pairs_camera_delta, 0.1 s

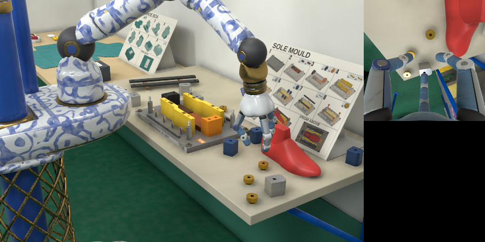R 212 55 1256, 15 90 42, 94 0 -33, 53, tips 0 -34 146, 30 17 147, -30 17 146. Base. Camera 1487, -1 -92 -40

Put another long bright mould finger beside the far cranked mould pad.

position x=+14 y=+22 z=-37 rotation rx=-1.8 ry=-15.5 rz=-10.7 grip=-1 thumb thumb_x=+0 thumb_y=+0 thumb_z=+0 index index_x=+0 index_y=+0 index_z=+0 middle middle_x=+0 middle_y=+0 middle_z=+0 | base forward=+0 left=+0 turn_left=+0.0
